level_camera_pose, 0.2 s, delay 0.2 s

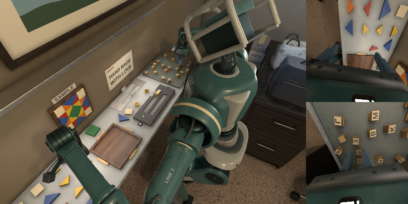R 181 738 1065, 0 100 0, -87 0 49, 26. L -256 638 265, -1 100 0, -77 -1 63, 110. Base. Camera 802, -1 73 68, 100 1 0
R545685516500600500413500549026 L436660316499600500423499563110 B500500500

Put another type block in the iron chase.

R551687526500600501413500549026
